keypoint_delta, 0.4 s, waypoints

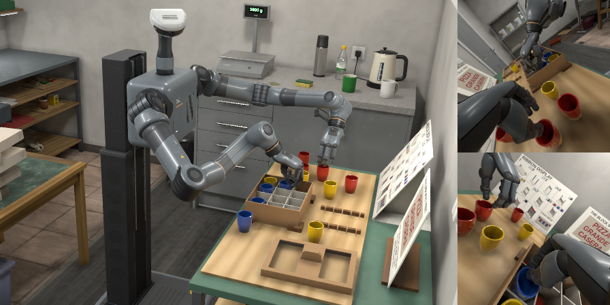R 265 801 1721, 10 99 4, 97 -8 -23, 0, tips 17 39 123, 24 51 125, 6 50 124, -14 43 56. L 402 777 1885, -7 100 -1, 32 3 95, 24, tips 17 -26 123, 25 -67 124, 6 -67 124, -13 -40 66. Base. Camera 878, 2 37 93, 100 -5 0

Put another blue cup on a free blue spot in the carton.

R500502500500500500500500500t500499500i500501500m500501500r500500500 L500517500498500493503500507t500496500i500503500m500504500r500500500 B500500500
